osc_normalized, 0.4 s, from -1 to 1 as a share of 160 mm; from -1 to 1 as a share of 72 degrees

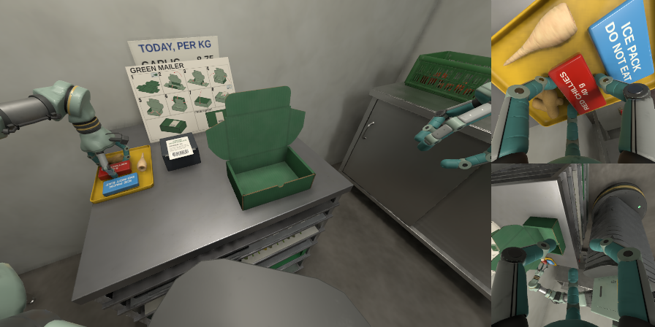R 464 -286 1090, 0 50 -87, -100 0 0, 60, tips 0 -38 147, 33 19 147, -33 19 147. L 477 557 875, 0 0 -100, -80 -60 0, 59, tips 0 44 147, 29 -19 146, -29 -19 146. Base. Head 11 41. Camera 107 17 1303, 73 15 -66, 20 -98 0

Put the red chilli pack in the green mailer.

[0.000, 0.000, 0.000, 0.000, 0.000, 0.000, 0.15, 0.000, 0.000, 0.000, 0.000, 0.000, 0.000, 0.000, 0.000, 0.000, -0.001, -0.002, 0.325, -0.002, 0.001, 0.040, 0.37, 0.000, 0.000, 0.000, 0.007, 0.006, 0.000, -0.007, 0.004, 0.000, 0.000, 0.000, 0.000, 0.000, 0.000]
